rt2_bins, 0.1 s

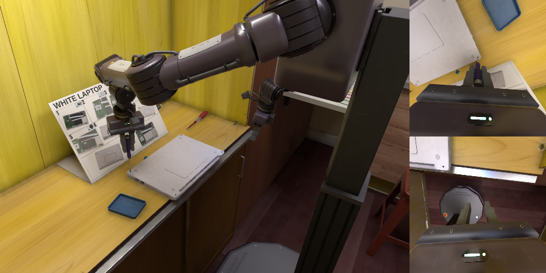R 254 -181 842, 17 3 -99, 16 -99 0, 32. L 550 216 885, 0 0 -100, 52 86 0, 15. Base. Camera -107 846 1501, 42 -73 -54, -85 -52 5

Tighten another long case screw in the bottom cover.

0 128 128 128 128 128 128 181 128 128 128 128 128 89 255 128 128 128
